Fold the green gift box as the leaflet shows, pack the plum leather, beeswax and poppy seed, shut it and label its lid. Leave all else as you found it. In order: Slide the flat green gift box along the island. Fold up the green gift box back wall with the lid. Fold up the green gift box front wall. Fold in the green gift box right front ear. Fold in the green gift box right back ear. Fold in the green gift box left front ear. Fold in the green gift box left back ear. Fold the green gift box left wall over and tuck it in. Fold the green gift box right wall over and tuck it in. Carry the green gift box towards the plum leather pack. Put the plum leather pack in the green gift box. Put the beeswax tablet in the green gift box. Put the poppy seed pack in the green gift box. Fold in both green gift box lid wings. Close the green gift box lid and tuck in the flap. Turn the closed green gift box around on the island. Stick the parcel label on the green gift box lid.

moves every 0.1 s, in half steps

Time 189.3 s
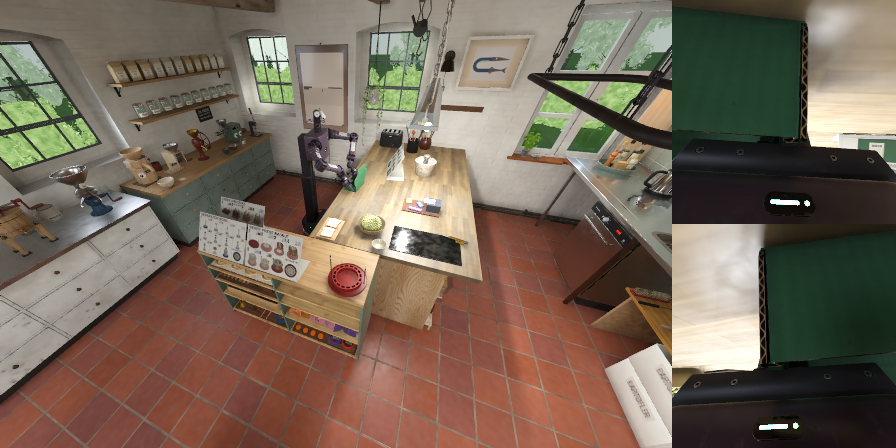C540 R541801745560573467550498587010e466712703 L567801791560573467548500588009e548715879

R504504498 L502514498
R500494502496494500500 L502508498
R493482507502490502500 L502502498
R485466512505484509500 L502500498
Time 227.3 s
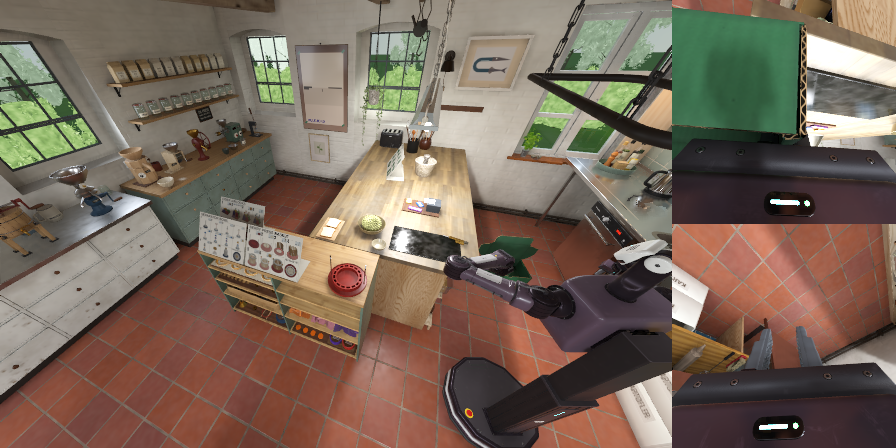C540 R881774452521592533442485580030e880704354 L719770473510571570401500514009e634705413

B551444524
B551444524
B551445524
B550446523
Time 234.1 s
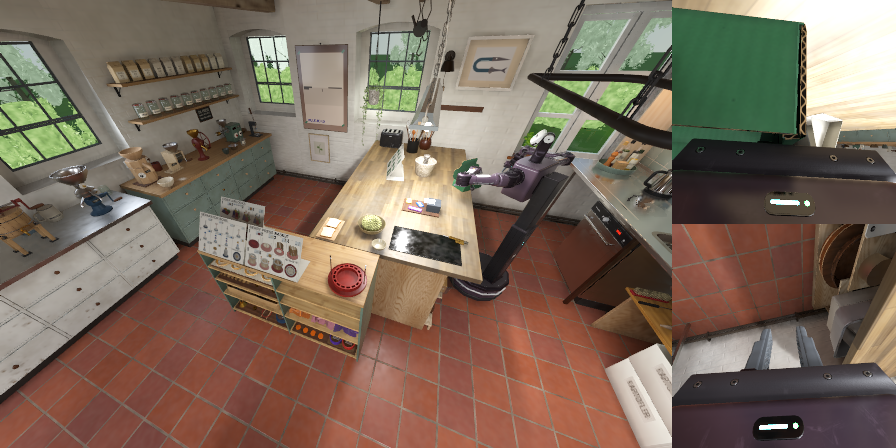C540 R925774770502592539410485540030e974704689 L774770707474571566407500463009e732705616

hold
hold
hold
hold
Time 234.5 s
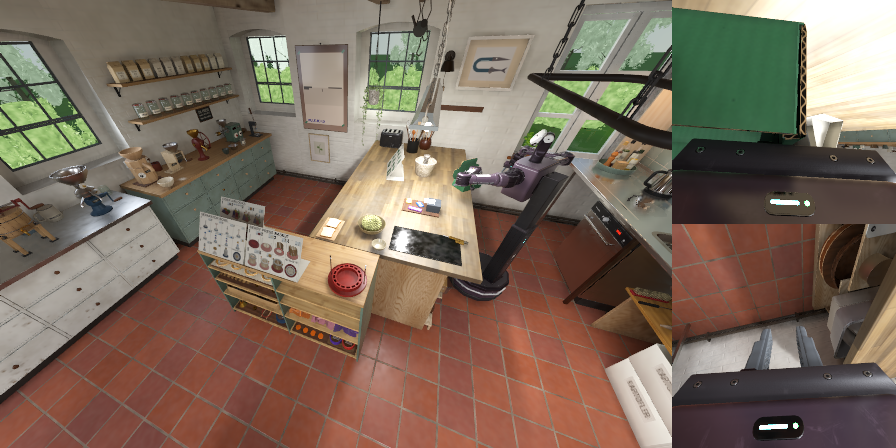C540 R925775770502592539410485540030e974704689 L774771708474571566407500463009e732705616

hold
hold
R481500490502490500503 L490506499
R462500482502480500500 L478514500500498500500
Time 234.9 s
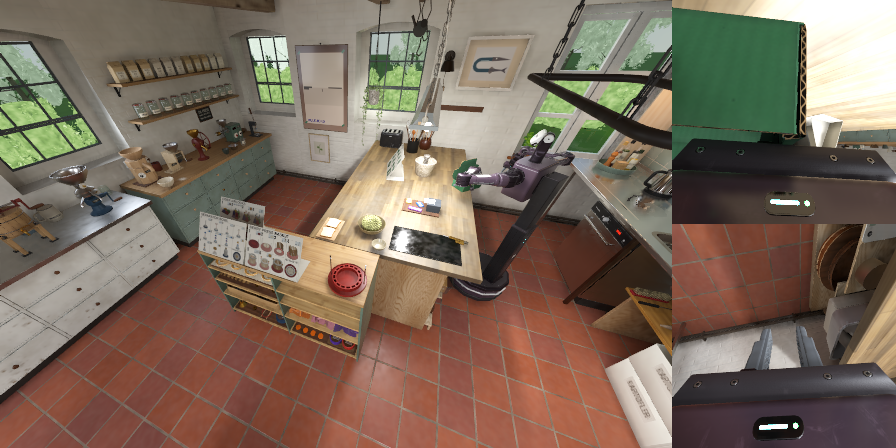C540 R923775769500592540408484535030e974704689 L773772708473571565407500462009e732706615

R444500474502472500500 L468520499500496500500
R433500471504466500505 L464524498502496498500
R429502468504464500500 L464526500502496498500
R429502468504464500500 L466524500500496500500
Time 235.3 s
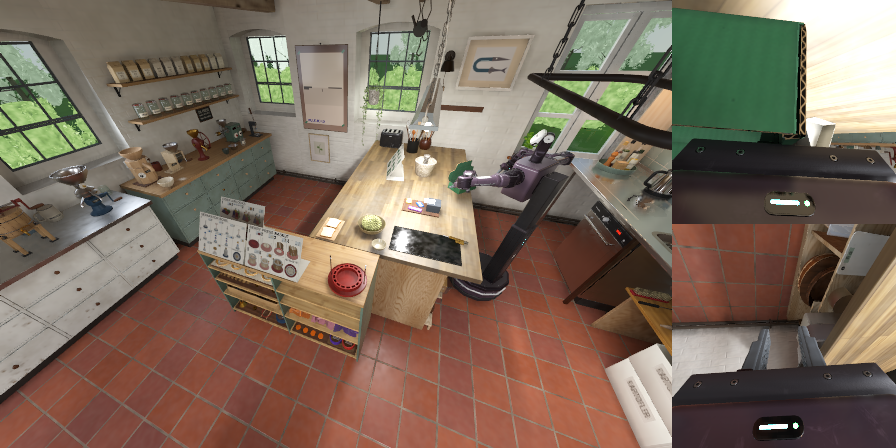C540 R910775764491591541402484514035e974704690 L766777708472571565408500460009e732708609

R429502470504464500500 L470524501500496500500
R429502470502464500500 L472524501
R429502468502464502500 L474524499500496500500
R429500468504462502503 L476524497500496500500
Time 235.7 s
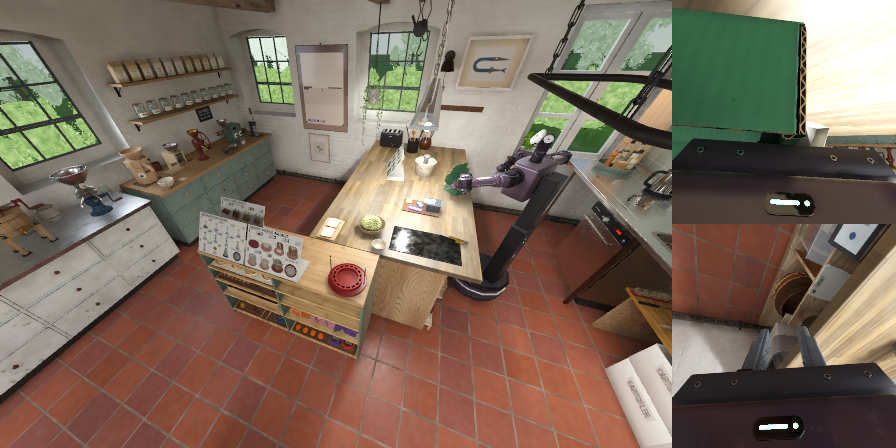C540 R893776757478590538403483483035e972703694 L759783709469571563410500457009e732709606

R429502468504462500500 L480524498502496498500
R429502468504464500504 L484522500502496498500
R431502468504464500500 L488524499500496500500
R431502470504464502500 L492524499500496500500e499502512
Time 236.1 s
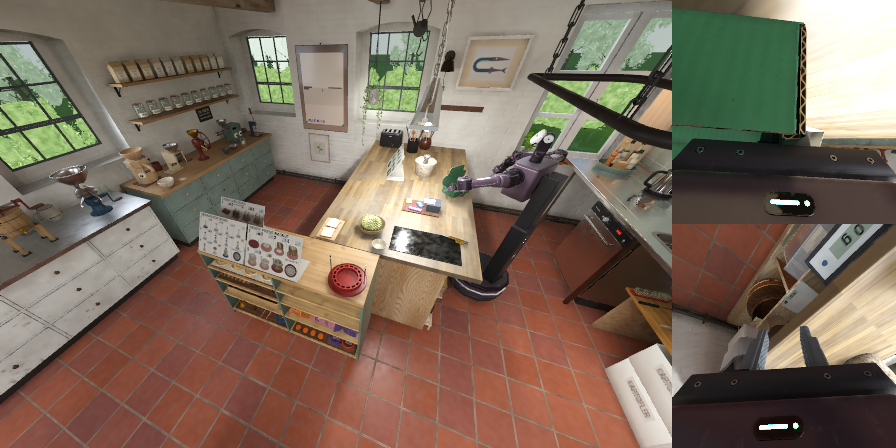C540 R877777750468589533412484456039e969703700 L755789709467571563411500454009e732711606

R431500470504464502500 L494522499
R431500468502464500503 L498520498500498500500
R429502468502464500500 L500524496
R429502470504464500500 L500524498
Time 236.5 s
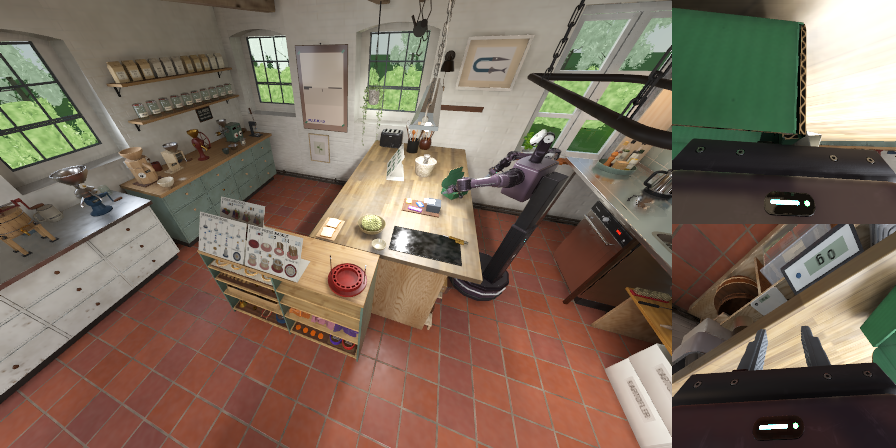C540 R862778744459588525427485433042e962703709 L755794709466571562412500453009e732712608

R429502470504464500500e457490548 L500524496e500506504
R431502470504464502500e453488547 L500522496e501504508
R431500470504462502500 L502518498e501506510
R431502468504462500504 L502514498
